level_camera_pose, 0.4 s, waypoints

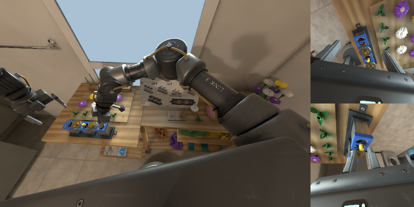R -297 513 245, -44 87 -23, 44 -1 -90, 28. L -515 447 265, 0 100 0, 59 0 80, 110. Base. Head -11 54. Camera 649, 0 81 59, 100 0 0
R426628311456587477544499410028 L371612316500600500559500580110 B500500500 E500500

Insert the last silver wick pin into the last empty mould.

R448614319456587478544500410028 B500500499
